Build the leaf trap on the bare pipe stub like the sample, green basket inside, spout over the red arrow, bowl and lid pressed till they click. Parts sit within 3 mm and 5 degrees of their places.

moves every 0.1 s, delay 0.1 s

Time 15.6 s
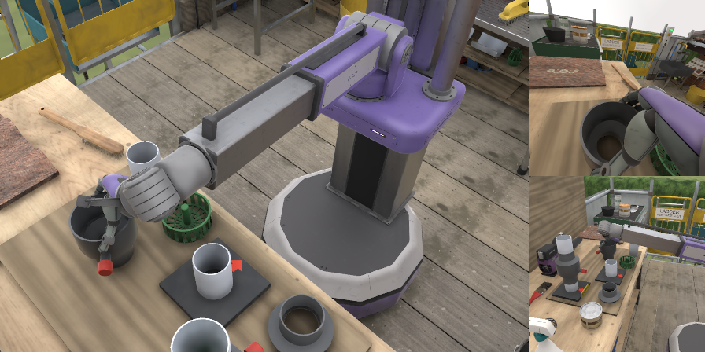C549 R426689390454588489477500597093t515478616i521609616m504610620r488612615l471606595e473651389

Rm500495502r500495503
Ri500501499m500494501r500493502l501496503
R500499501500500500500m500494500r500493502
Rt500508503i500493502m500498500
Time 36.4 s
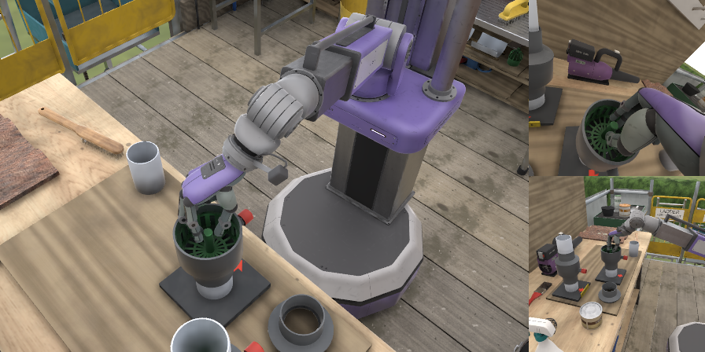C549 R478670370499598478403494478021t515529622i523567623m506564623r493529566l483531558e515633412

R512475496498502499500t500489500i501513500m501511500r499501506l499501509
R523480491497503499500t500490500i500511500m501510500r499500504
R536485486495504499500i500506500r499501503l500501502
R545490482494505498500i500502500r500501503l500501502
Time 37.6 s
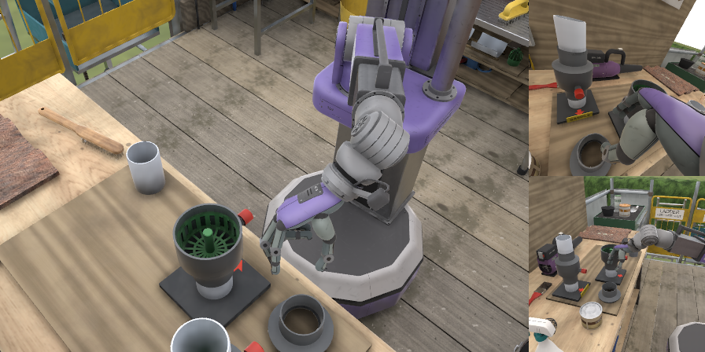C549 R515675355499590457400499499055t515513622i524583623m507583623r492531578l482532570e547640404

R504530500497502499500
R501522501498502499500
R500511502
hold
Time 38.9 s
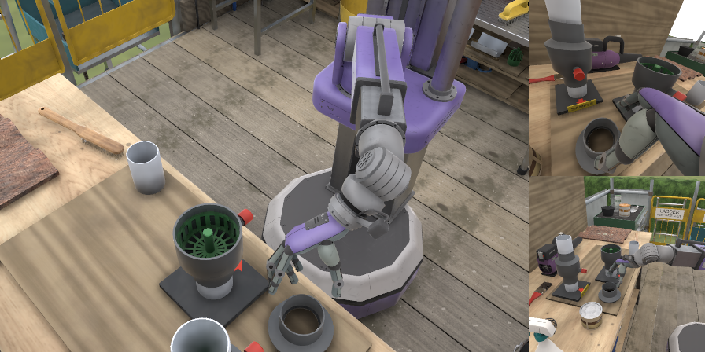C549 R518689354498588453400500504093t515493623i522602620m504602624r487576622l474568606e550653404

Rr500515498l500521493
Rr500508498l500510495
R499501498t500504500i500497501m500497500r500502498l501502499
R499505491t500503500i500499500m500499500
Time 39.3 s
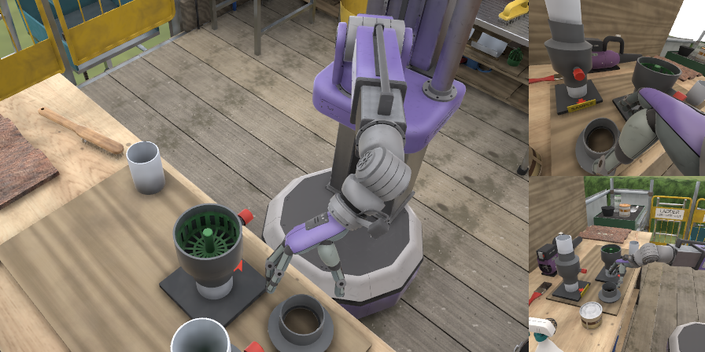C549 R518689354498588453400500504093t515490622i521603619m504605623r487603620l472600599e550653404

R498513486t500508501i500497501m500498500r500497499l500498501
R498521485499500500500t500501500m500498500r500500499
R499524489t500501500i500501500m501500500r500499500
R500522494t500506500i500498500m500498500
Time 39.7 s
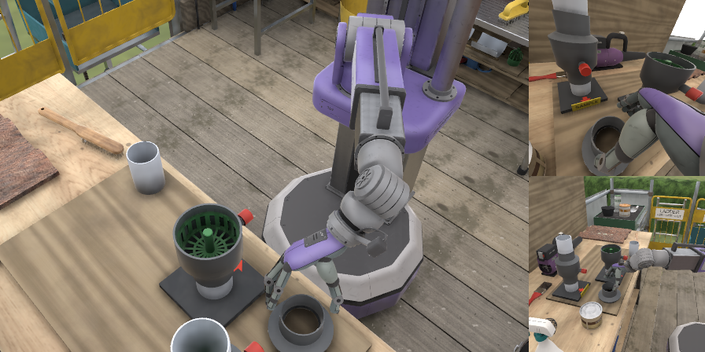C549 R517695349498588452400500505091t515495623i521600620m504602623r487601619l472598600e550657400

R500517499t500500499m500498500
R499513501t500502500m500499500
R499508502t499497500i500503500m500499500r500501500l500502499
R500504501i500501500m500499500l501500500
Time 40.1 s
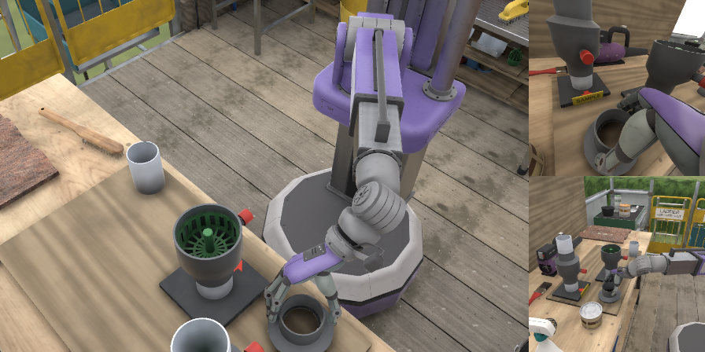C549 R517702348498588452400500504088t515497622i521599620m504601623r488600620l472598600e550663399

Rt500499500i500498501m500498500r500499500l500499501
Ri500498501m500499500r500499500l500499501
hold
Ri500501500m500499500r500499500l500499500
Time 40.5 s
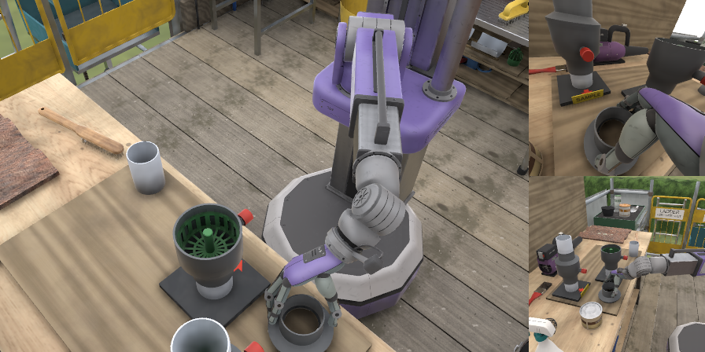C549 R517703348498588452400500504089t515496622i521599621m504600623r488600620l472598600e550664399

Rt500503500i500497501m500495500r500496500l500497502
Ri500496501r500496500l500498501
Rt500503500i500495501m500495500r500496500l500501500
Rt500504500i500496501m500495500r500496500l500499501
Ri500503500m500495500r500496500l500497502
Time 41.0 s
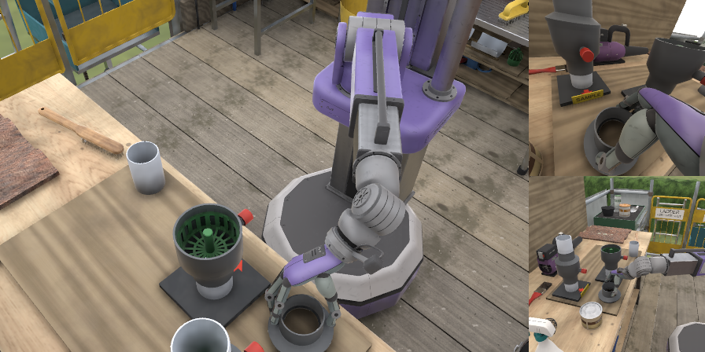C549 R517703348498588452400500504081t515499622i521595622m504594623r488595620l472596601e550664399

Rt500503500m500495500r500496500
Rt500503500m500495500r500496500l501496502
Rt500503500m500499500r500496500l501496502
Rt500499500i500499500r500498500
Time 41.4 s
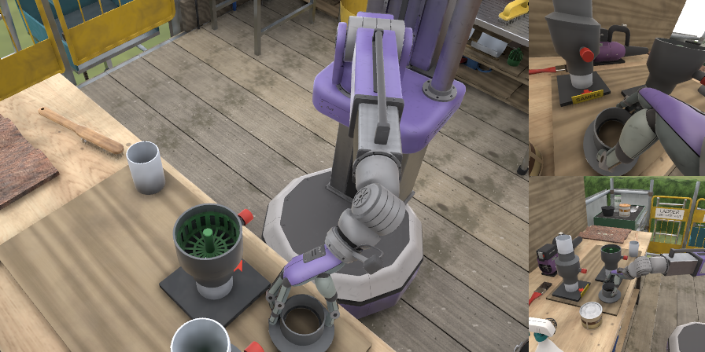C549 R517703348498588452400500504077t515502622i521598621m504590623r488590620l472592603e550664399

Rt500519499i500489502m500494499
Rt502539494i500479503m500488499
R499497501t504552486i499472502m500483498
R499491501i499474501m500482498
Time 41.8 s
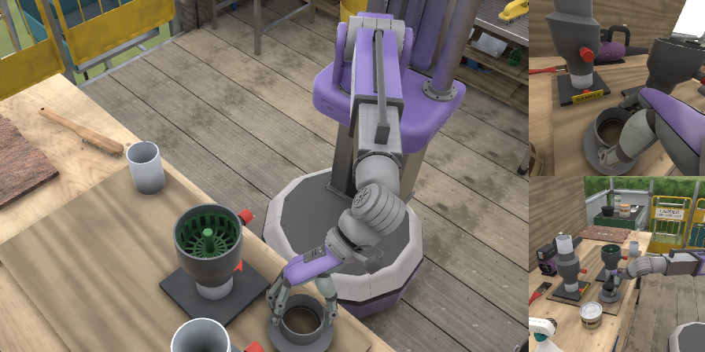C549 R517703348498588452400500504071t515506622i521594622m504590623r488588620l473589604e550664399

R499482501t505551484i499471501m501479497r500498500l500498501
R499469502t505552483i499473500r500497500l500497501
R499459502
R497449503
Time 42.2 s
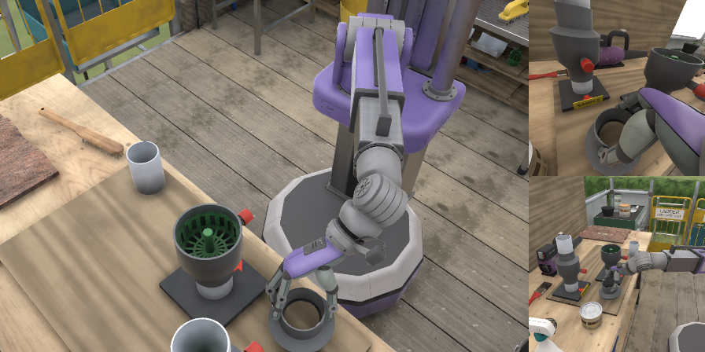C549 R517695348498588452400500504069t515506623i522591622m503589623r488586620l472587605e550659398

R495444504
R491440506
R488440508
R483442511499500500500
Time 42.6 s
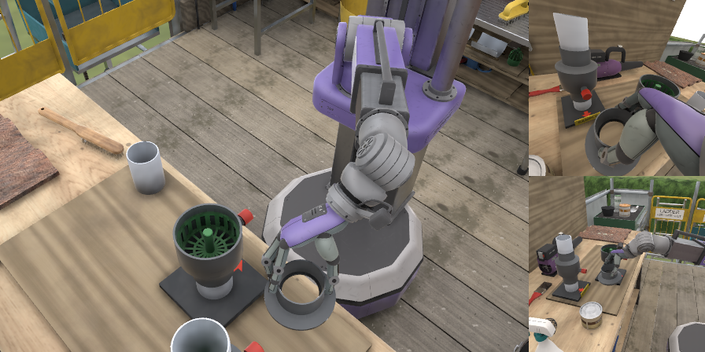C549 R515673349498588452400500504069t515506623i522591622m503589623r488586620l472587605e548642399

R479445513
R472450517
R466455520
R459465525
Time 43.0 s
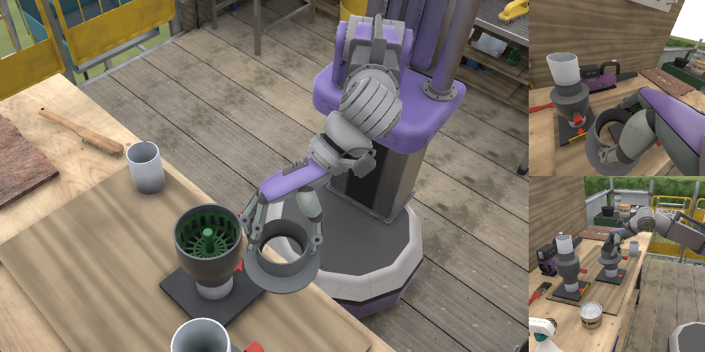C549 R506653354498587452400501504069t515506623i522591622m503589623r488586620l472587605e541623402

R455475528499500501500
R452490529
R454502528
R462511523
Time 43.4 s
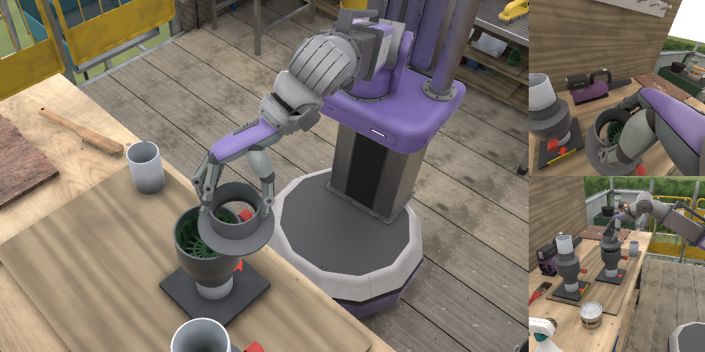C549 R488645363498587451400500504069t515506623i522591622m503589623r488586620l472587605e526615410

R472516518
R484517511
R493514506
R498507502
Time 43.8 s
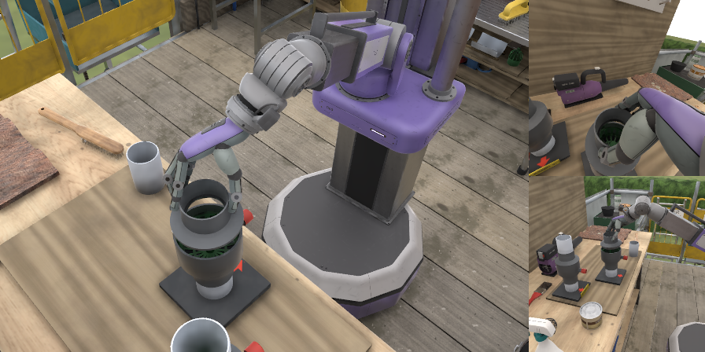C549 R478652369498587451400500504069t515506623i522591622m503589623r488586620l472587605e517621416

hold
R500499502t505552482i497474500
hold
hold
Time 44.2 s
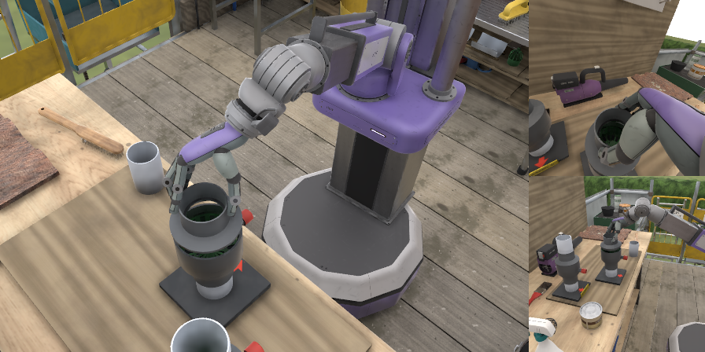C549 R478653369498587451400500504069t515506623i521591622m503589623r488586620l472587605e516623416

hold
R500500502498500500500
R500501502497500500500
R500503503496500501500
R500503502496500501500
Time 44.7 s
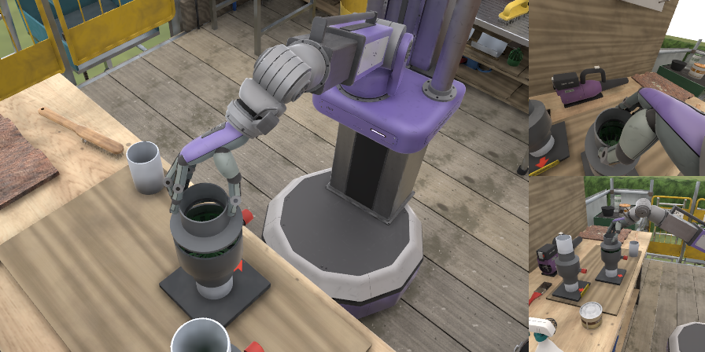C549 R478654369498586449400500504069t515506623i521591622m503589623r488586620l472587605e517623417

R500505502
R500507502
R500509502
R500510502
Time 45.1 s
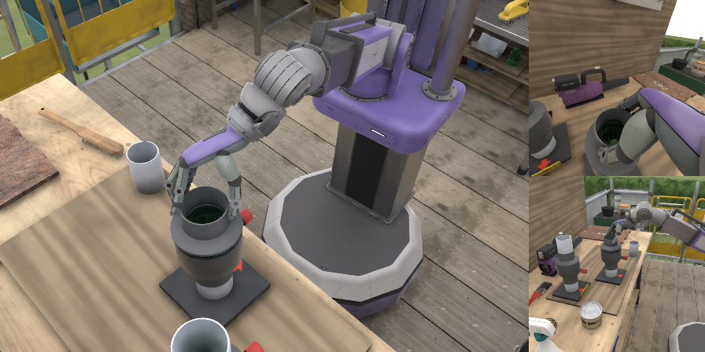C549 R478656369497584446400499504069t515506623i521591622m503589623r488586620l472587605e517627419

R500510501
R500510501
R500513500
R500515499
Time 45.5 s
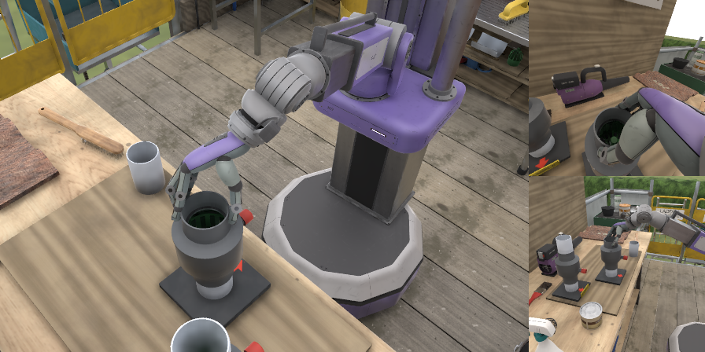C549 R478659369496584446400499504069t517506623i522592622m504589623r488586620l472587605e517629419

R500514498i499471500m500481497
R500513498
hold
hold
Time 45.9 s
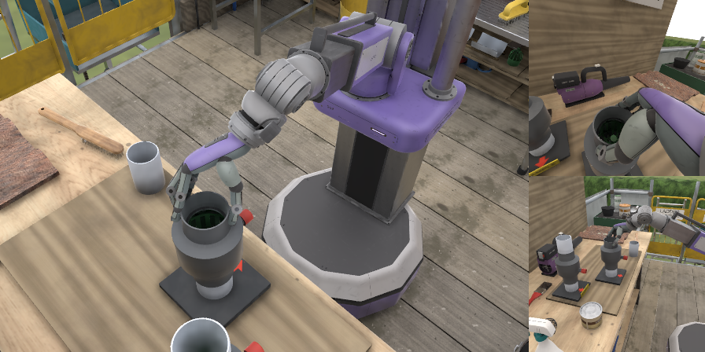C549 R478660370497584446400498503070t520507623i523594622m505590623r488586620l472587605e517631420

hold
R499507498
R499502498
R499498498
R499496499r500493500
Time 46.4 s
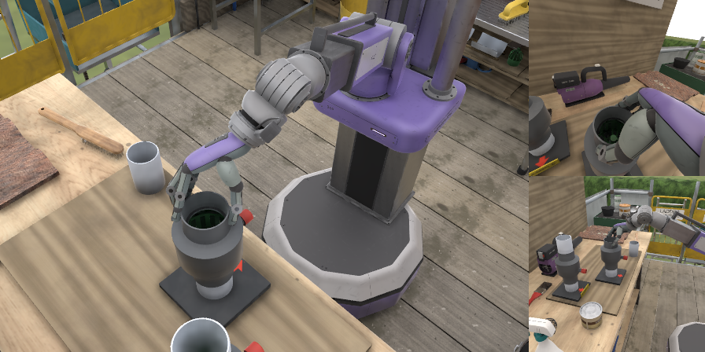C549 R478659370497584446400499504069t519508623i523593622m505590623r488586620l472587605e517630419

R499496500
hold
R499497501t505551482i498472500
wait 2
R499498501t502528495i500486501m501490499r500497500
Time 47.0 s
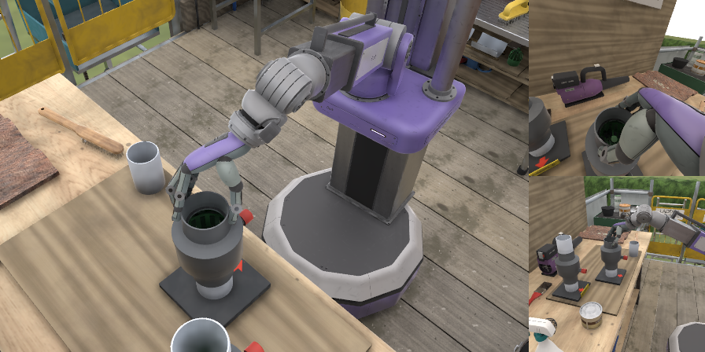C549 R478659369497584446400499504070t516507623i522592622m503590623r486585620l472587605e517629419

R499499501t500501500i501500500m500501500r500501500
Rt500499500i500501500l500501500
Ri500501500m500501500r500501500
Rt500501500m500501500r500501500l500502499
R500498501t500501500i500501500m500501500r500502500
R500490502t500497499i500503499m500505500r500505500l500504498
R499481504t500492499i500505499m501508500r500509500l500507497
R493476513t500490499i500506498m501510500r501509500l500508497
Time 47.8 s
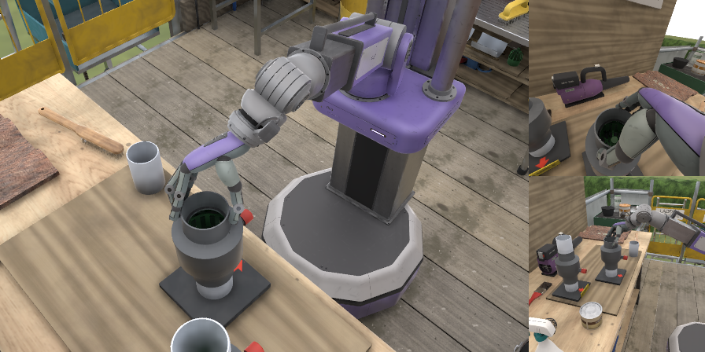C549 R478658369497584446400499504076t516503623i522596621m503593623r487589620l472589604e517628419

R487479524500501500500t499493499i499504499m501508500r501508500l500507497
R480487538501502500500t499497500i499501500m500504500r501506500
R475497548i500499500m500501500
R472505554502502499500t500501500m500498500
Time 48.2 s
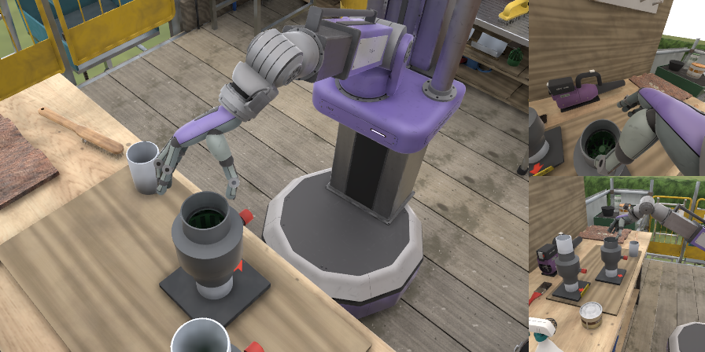C549 R473650377496585447400499506093t515494622i521601620m504603623r487599620l472598601e514622425

R471511555502503499500t500501500i500499500m500497500
R471515554502504500500
R472517553502503500500
R472519552502503500500
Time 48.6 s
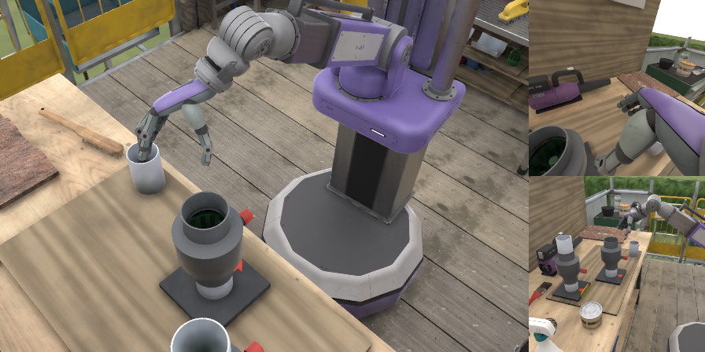C549 R462654398495586449400500509090t515495622i521599620m504601623r488601620l472598600e505625442

R472521552502503500500
R473523551503504500500
R474525550
R475526548502503499500
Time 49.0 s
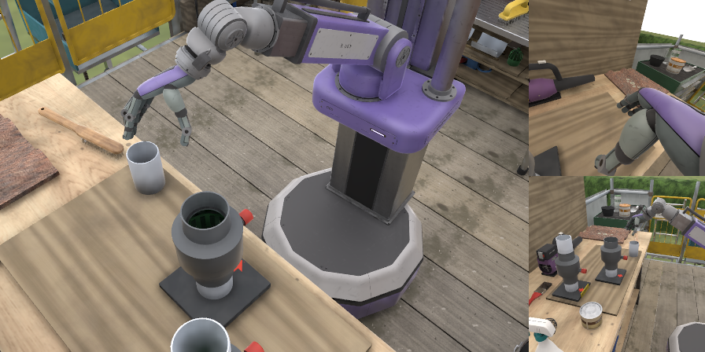C549 R450662417494587451401500513090t515495622i521599620m504601623r488601620l472598600e498632457

R476528545502503499500
R480527537502503500500
R485526528
R491520518501501500500
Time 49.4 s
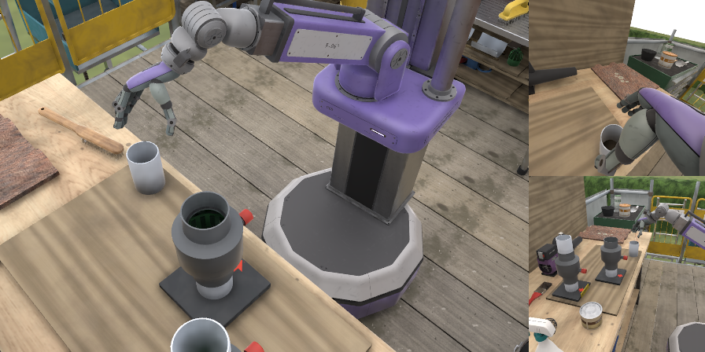C549 R441672433493588453401501516090t515495622i521599620m504601623r488601620l472598600e491641470

R496515510501501500500
R499508504
hold
hold
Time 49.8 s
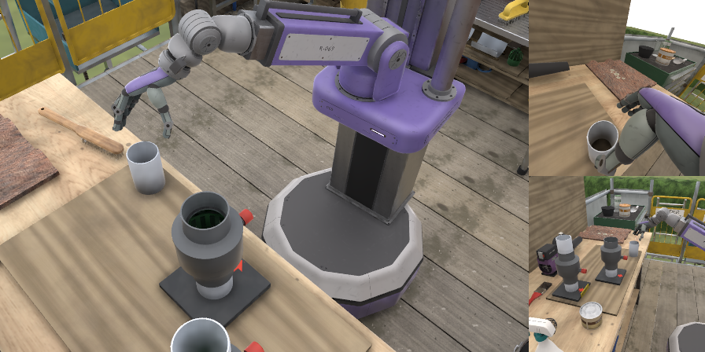C549 R438680439492588454401500517090t515495622i521599620m504601623r488601620l472598600e489646473

hold
hold
hold
R500500500
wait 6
R500504494t500504500i500496501m500496500r500497500l500497501
R498510488
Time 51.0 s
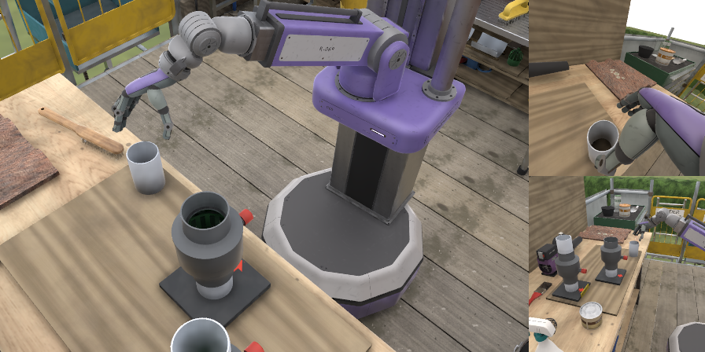C549 R438680439492589454401500517090t515495622i521599620m504600623r488601620l472598600e489646473

R498518485i500497501r500497499
R497523487r500498499l500498501
R499524492m500499500
R500521497
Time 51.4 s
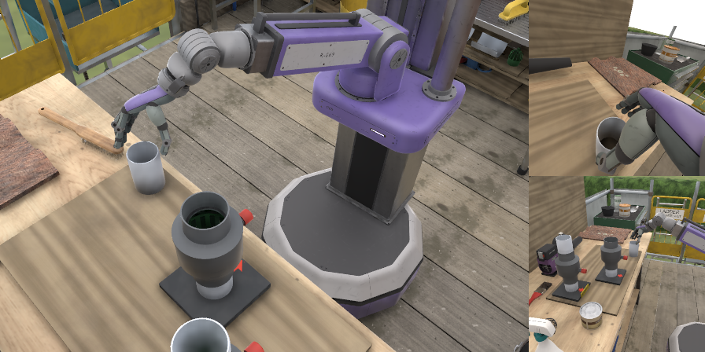C549 R437688433492589454401500517083t515499622i521596621m504597623r488597619l472595602e489651469

R500516500
R500512501
Rl500501500
hold
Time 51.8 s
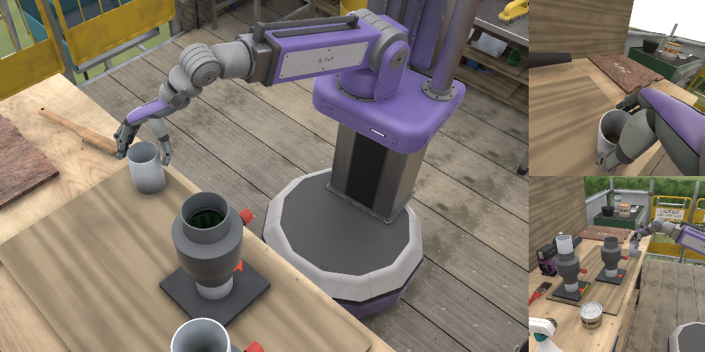C549 R437694433492589454401500517082t515499622i521596621m504596623r488597619l472594602e489657468

Rl500501500
R500500500
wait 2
Rt500502500i500489502m500498500r500497500l500499501
Rt500505500i500486502m500495500r500494500l500496502
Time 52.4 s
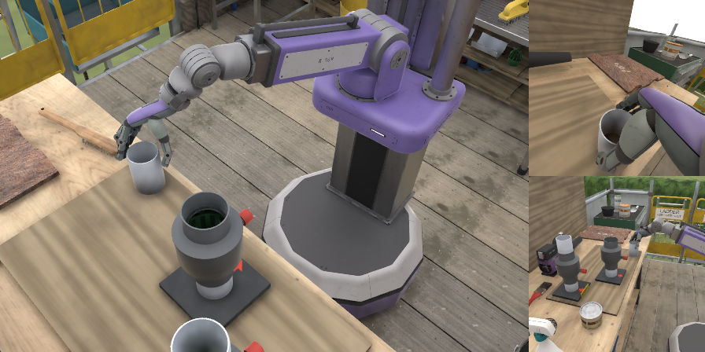C549 R437694433492589454401500517082t515499622i521595621m504596623r488596619l472595602e489658468

Rm500495500r500494500
Rt500504500i500499500m500495500r500494500l500496502
Rt500504500m500495500r500494500l500496501
Rt500499500m500495500r500494500l500496501
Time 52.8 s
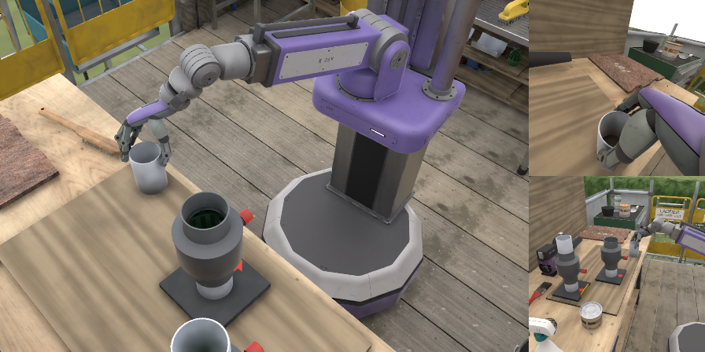C549 R437694433492589454401500517069t515504622i521584623m504590623r488589619l472590604e489658468

Rm500495500r500494500
Rm500495500r500494500l500501500
Rm500495500r500494500
Rm500495500r500495500l500501500
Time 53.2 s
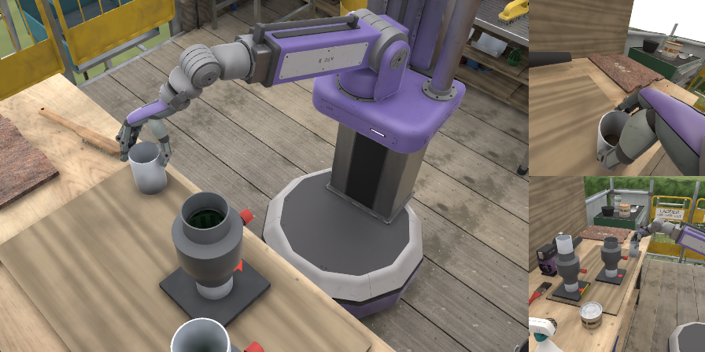C549 R437694433492589454401500517068t515503622i521586623m504585623r488582619l472588605e489658468

Rm500495500r500495500l500497501
Rt500506500i500496500m500499500r500499500l500495501
Rt500522499i500488500m500496499l501493502
Rt501536494i499481499m500492498r500498500l501494501
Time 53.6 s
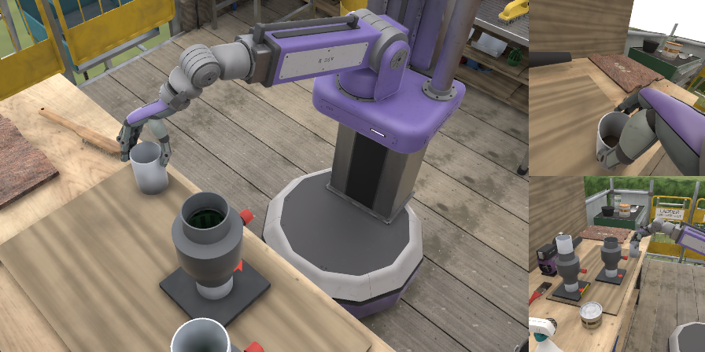C549 R437694433492589454401500517064t516504622i521584623m504582623r488578619l472585605e489658468

R500498501t501537492i499482498m500487497r500494499
R500491501t501537492i499479498m501482497r500493499
R501482500t501538490i500478497m501481496r501492499l500496501
R502469498l500496501
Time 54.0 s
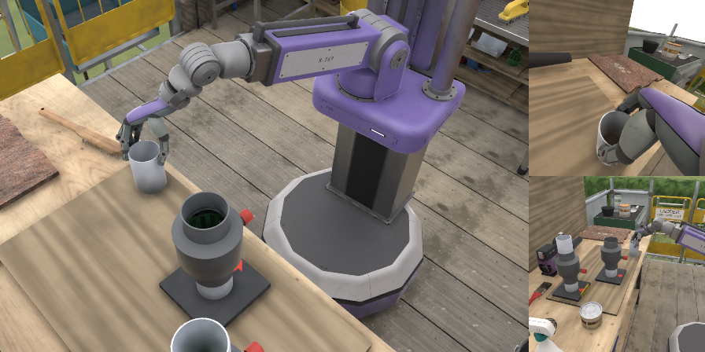C549 R437692433492589454402500517059t517507623i521580623m504582623r487578619l473580606e489657468

R504459494t500540489
R507451488
R510447482
R514447477
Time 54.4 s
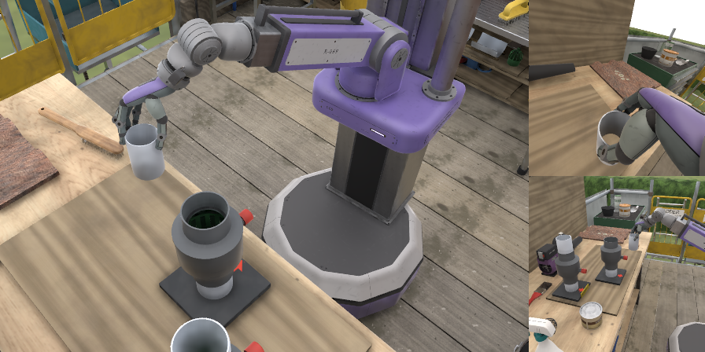C549 R439676430492589454402500517058t517507624i522580623m504582623r488578619l473576607e489645466

R516448473501500499500
R519452469
R520454466
R521457464
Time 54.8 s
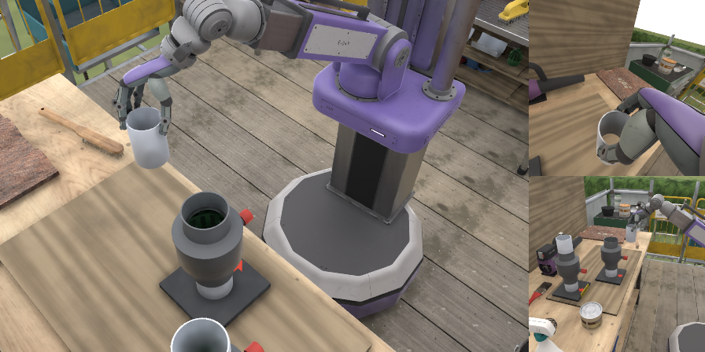C549 R446657419493589456402501518058t517508624i522580623m504582623r488578619l473576607e493627456

R522459462t498540488
R524461461500499499500
R525463460
R525465458
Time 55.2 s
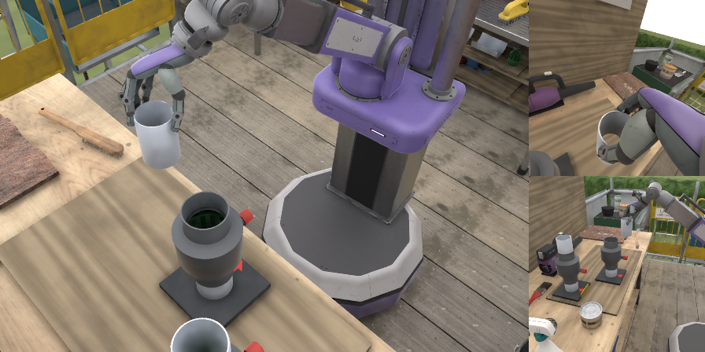C549 R455641404493590456402501517058t516508624i522580623m504582623r488578619l473576607e499613442

R526467456500500500500
R527471455
R528474454500500499500
R527481455
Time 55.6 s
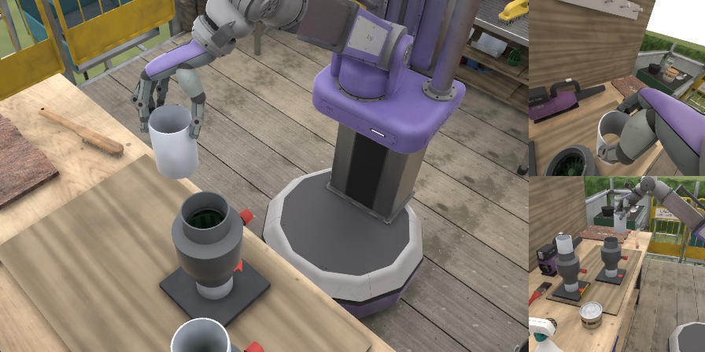C549 R466629386493590456402501518058t516508624i522580623m504582623r488578619l473576607e507601427

R526488457
R521501464
R516511474
R508516488
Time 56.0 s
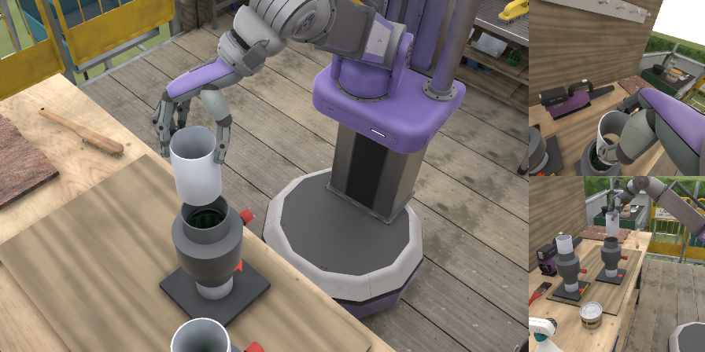C549 R476626370494590457402502518058t516508624i522580623m504582623r488578619l473576607e515596411

R503514496
R500507502
R500502502
Rt498539488i498480497
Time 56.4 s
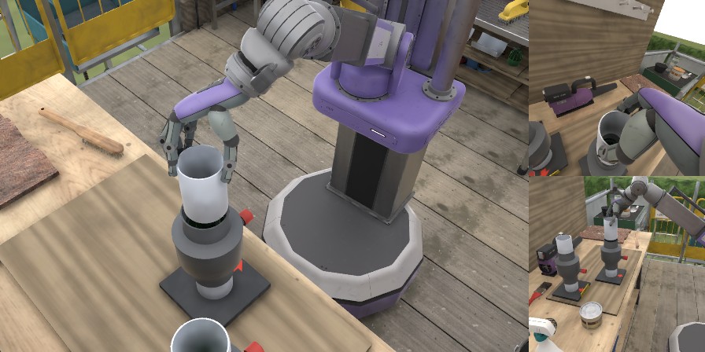C549 R478631368494590456402502517058t516508624i522580623m504582623r488578619l473576607e517601408

hold
hold
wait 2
R499498503
hold
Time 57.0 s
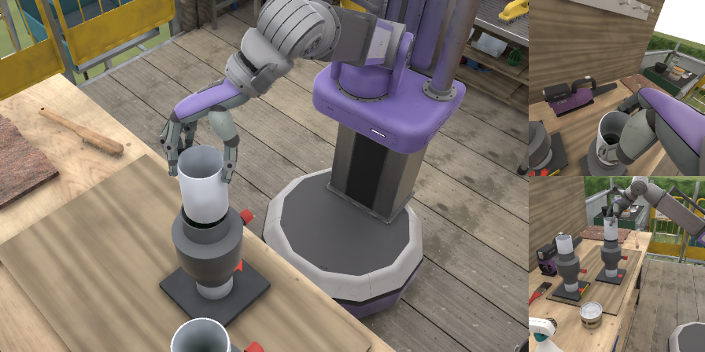C549 R478631368494590456402502517058t516508624i521580623m503582623r487578619l473576607e517601408

R499499503
hold
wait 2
R498502502501500500500t497539488
R497506501
